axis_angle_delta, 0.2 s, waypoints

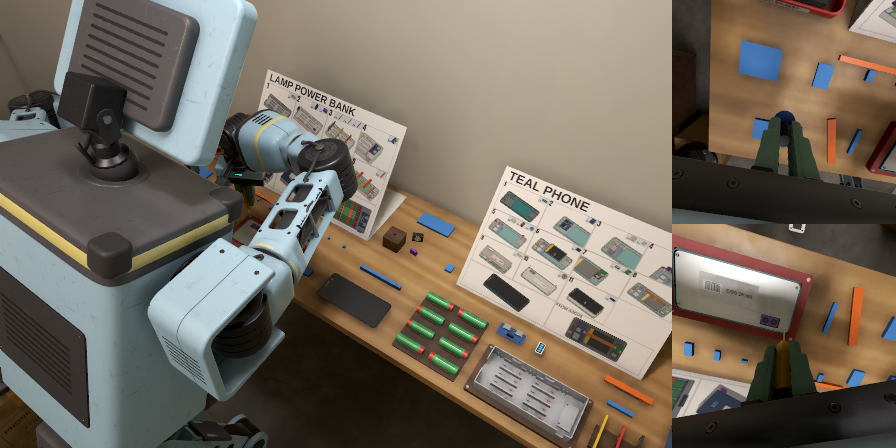R 424 117 94, -1 1 -100, -47 88 1, 13. L 434 318 88, 0 0 -100, -1 -100 0, 10. Base. Camera -218 -632 1075, 54 40 -75, 59 -81 -1

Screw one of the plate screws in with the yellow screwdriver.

right position: 0.0 0.0 -0.3; rotation: 0.02 -0.02 1.00 10.6; gripper: 0.0
left position: 0.0 0.0 0.0; gripper: 0.1
base: 0.0 0.0 0.0
